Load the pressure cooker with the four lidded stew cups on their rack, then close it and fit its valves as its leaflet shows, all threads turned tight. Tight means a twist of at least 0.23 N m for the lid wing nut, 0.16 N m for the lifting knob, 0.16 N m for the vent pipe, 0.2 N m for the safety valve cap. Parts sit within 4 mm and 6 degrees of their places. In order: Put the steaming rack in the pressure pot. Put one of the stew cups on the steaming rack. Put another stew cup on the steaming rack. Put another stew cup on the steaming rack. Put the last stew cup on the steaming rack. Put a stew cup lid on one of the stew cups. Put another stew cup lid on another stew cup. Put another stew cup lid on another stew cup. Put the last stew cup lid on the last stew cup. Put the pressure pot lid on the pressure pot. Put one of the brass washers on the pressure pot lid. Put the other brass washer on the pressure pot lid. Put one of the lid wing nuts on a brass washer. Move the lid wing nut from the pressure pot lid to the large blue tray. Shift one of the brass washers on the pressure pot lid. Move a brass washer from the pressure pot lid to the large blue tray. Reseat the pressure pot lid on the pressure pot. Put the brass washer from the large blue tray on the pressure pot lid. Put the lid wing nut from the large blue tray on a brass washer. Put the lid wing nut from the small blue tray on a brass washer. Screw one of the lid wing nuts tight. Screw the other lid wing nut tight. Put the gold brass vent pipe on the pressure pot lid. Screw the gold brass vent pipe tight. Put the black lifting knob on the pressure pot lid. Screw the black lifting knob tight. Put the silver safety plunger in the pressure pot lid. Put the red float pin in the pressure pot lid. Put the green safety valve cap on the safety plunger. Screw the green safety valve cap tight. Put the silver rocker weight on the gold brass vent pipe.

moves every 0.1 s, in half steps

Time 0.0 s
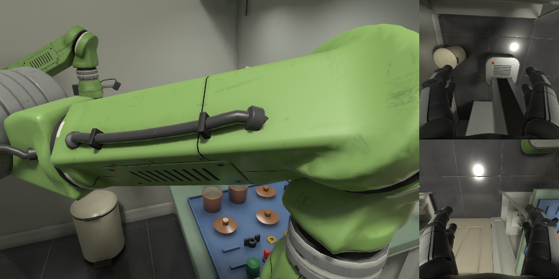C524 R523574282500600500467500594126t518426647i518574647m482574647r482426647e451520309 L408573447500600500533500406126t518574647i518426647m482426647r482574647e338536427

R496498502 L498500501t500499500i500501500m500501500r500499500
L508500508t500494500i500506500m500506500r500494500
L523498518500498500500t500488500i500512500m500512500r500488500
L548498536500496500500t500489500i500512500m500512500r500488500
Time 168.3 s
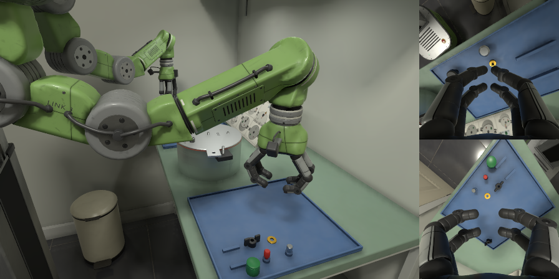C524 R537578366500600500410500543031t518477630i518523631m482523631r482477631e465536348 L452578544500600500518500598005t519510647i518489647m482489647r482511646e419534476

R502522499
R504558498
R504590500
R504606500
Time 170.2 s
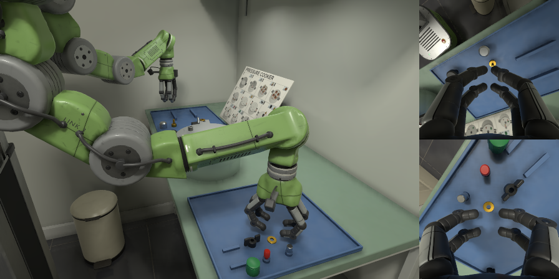C524 R539608366500600500410500543031t518477630i518523631m482523631r482477631e464548348 L452578544500600500518500598005t519510647i518489647m482489647r482511646e419534476

R500532496
R501530497
R499522498
hold
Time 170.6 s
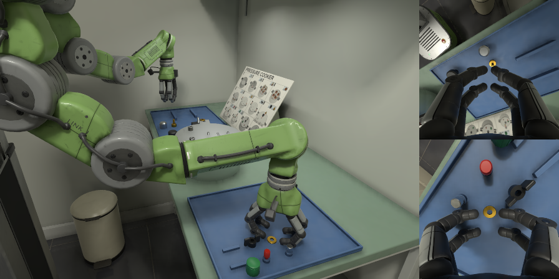C524 R539614366500600500409500542031t518477630i518523631m482523631r482477631e464549348 L452578544500600500518500598005t519510647i518489647m482489647r482511646e419534476

hold
Rt500503500i500497500m500498500r500503500
Rt500505500i500495500m500495500r500505500
hold
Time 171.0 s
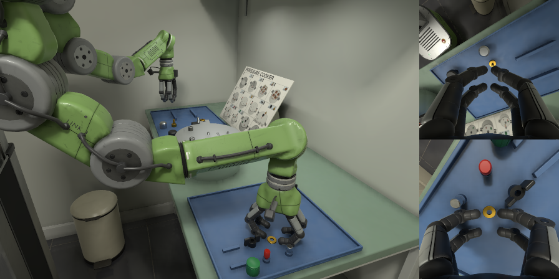C524 R539614366500600500409500542026t518479630i518521630m482521630r482479630e464549348 L452578544500600500518500598005t519510647i518489647m482489647r482511646e419534476

Rt500503500i500495500m500495500r500505500
Rt500502500i500495500m500495500r500505500
Rt500502500r500505500
Rt500503500i500495500m500495500r500505500
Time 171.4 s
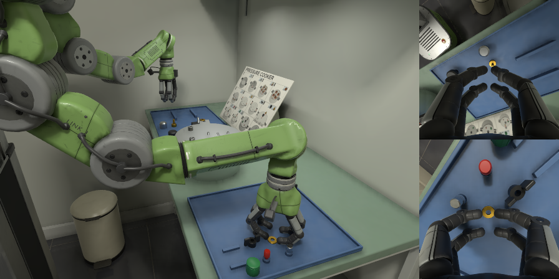C524 R539614366500600500409500542017t518483630i518515630m482515630r482485630e464549347 L452578544500600500518500598005t519510647i518489647m482489647r482511646e419534476

Rt500504500i500495500m500495500r500505500
Rt500499500i500501500r500505500
Ri500501500m500495500r500505500
Rm500495500r500505500
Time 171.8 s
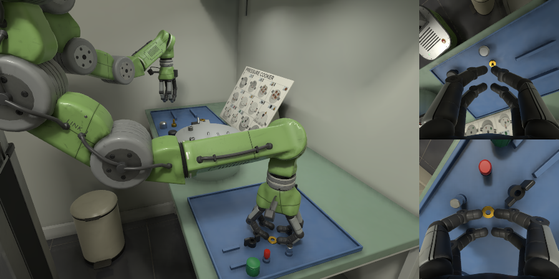C524 R539614366500600500409500542017t518483630i518515630m482510630r482491630e464549348 L452578544500600500518500598005t519510647i518489647m482489647r482511646e419534476

Rr500505500
Rm500495500r500504500
Rt500503500i500498500m500499500r500501500
Rt500506499i500495498m500496498r500504498
Rt500506498i500493497m500495496r500505496
Rm500495497r500505497
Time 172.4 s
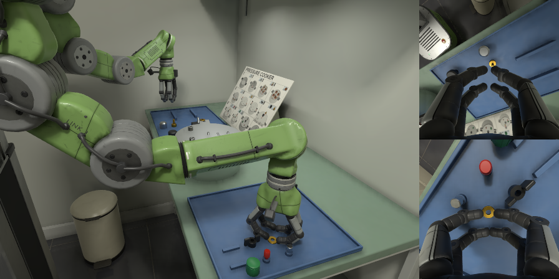C524 R539614366500600500409500542015t518484630i518515630m482507630r482494630e464549348 L452578544500600500518500598005t519510647i518489647m482489647r482511646e419534476

Ri500494498
Rm500496498
Rr500504498
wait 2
R497498497
R497490497
R499478498
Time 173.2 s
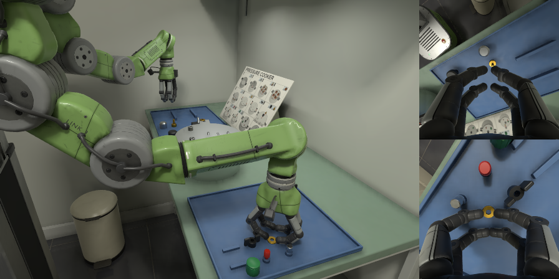C524 R539614366500600500409500542014t518485630i518515631m482506630r482494630e464549347 L452578544500600500518500598005t519510647i518489647m482489647r482511646e419534476

R502470499i500493496m500495497r500505497
R499470498
R499476498
hold
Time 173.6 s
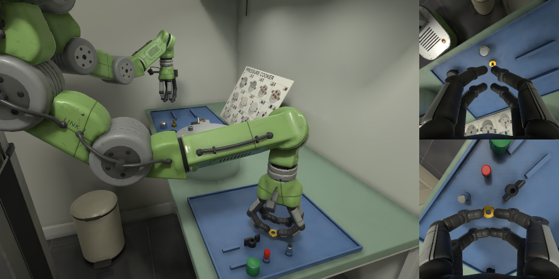C524 R539609366500600500409500543014t518485631i518515631m482506629r482494629e464548347 L452578544500600500518500598005t519510647i518489647m482489647r482511646e419534476

R499496498
hold
hold
R491484510
R482468525
